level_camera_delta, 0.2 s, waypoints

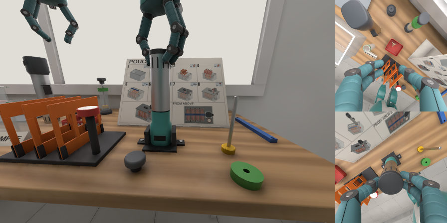R -18 -52 275, 0 100 1, 83 1 -56, 37, tips 0 -29 145, 12 26 146, -12 25 146. L -347 -136 399, 1 100 0, 85 -1 53, 32, tips 0 25 146, 12 -24 147, -12 -24 146. Base. Camera 165, 0 26 97, 100 0 0

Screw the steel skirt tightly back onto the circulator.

R501500499500556500485t500527490i500481493m500482494 L500499500500500500501t500500499i500499500m500500500 B500500500
